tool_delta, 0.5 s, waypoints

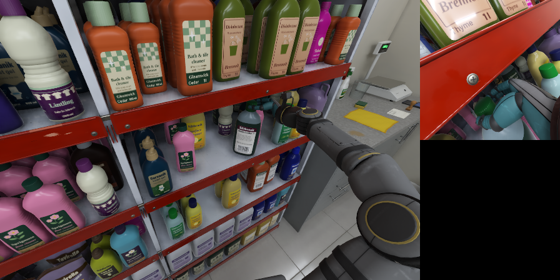R 158 292 613, -89 19 41, 42 5 91, 31, tips 13 16 104, 19 59 105, 5 61 105. Base. Head -9 37. Camera 1572, 0 60 80, 100 0 0

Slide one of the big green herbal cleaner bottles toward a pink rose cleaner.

R505501499500500500485t507533488i499484495m500482493 B500500500 E500500
